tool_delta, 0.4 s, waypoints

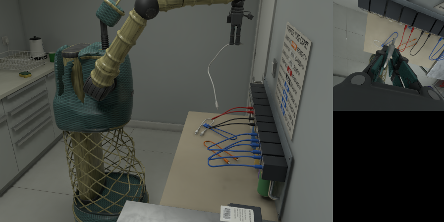R 364 319 1599, 1 100 -1, -20 -1 -98, 13. Base. Camera 1688, 0 41 91, 100 0 0

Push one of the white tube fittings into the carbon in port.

R500500500500500500487 B500500500
